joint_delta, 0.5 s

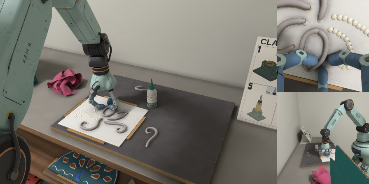R joints -2 35 98 -6 40 -53, 487 -2 25, -4 -6 -100, 51 86 -7, 21, tips 0 -19 133, 15 10 133, -16 9 133. Torso joints 244. Base. Camera -212 -310 575, 81 21 -54, 23 -97 -4

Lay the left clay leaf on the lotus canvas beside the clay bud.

R536507409532580548509t500496500i504502500m497502500 B500500500
